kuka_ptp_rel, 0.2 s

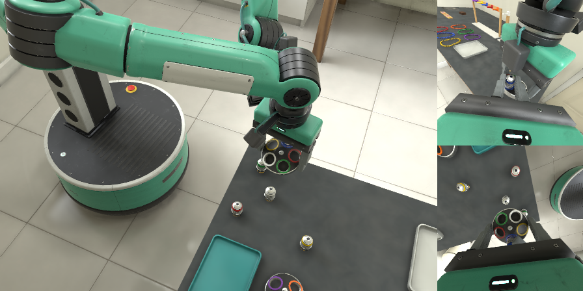R joints 98 23 -113 56 -71 77 121, 775 -217 910, 0 4 -100, -100 3 0, 80. L joints 109 -8 -141 72 -10 -18 -30, 772 -188 943, 66 -63 -41, -69 -72 0, 20. Torso joints 583. Camera 912 -669 1548, -32 51 -80, 85 52 0

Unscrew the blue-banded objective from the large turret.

R: PTP_REL {A1 -0.08, A2 0.03, A3 0.15, A4 -0.12, A5 0.01, A6 -0.02, A7 -0.85}
R: GRIP(69.5)
L: PTP_REL {A1 -0.52, A2 0.67, A3 0.84, A4 -0.18, A5 -1.39, A6 0.55, A7 -0.23}
L: GRIP(15.3)
